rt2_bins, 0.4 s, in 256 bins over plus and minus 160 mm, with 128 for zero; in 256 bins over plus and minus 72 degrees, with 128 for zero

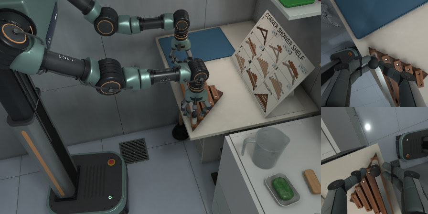R 619 -117 96, 0 0 -100, -99 16 0, 36, tips 0 -27 145, 12 26 147, -12 26 147. L 595 205 98, -1 1 -100, 94 -33 -2, 16, tips 0 17 145, 12 -17 146, -12 -17 146. Base. Camera 464 -940 1098, 1 66 -75, 100 -7 -5

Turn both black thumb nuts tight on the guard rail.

0 128 128 128 128 128 128 182 128 128 128 128 128 128 128 128 128 128 128 126 128 128 128 252 128 128 128 128 128 128 128 128 128 128 128 128
